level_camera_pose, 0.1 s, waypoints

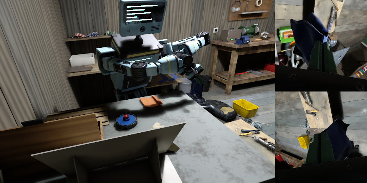R 409 441 1050, 57 81 8, -79 58 -23, 3. L 382 445 1155, 60 80 -7, 79 -57 22, 2. Base. Camera 558, -3 42 91, 100 7 0
R602610512557581508421558477003 L596611539560580493579443522002 B500500500

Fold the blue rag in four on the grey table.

R602617512557582508421557478001 L595618539560580492579443522001
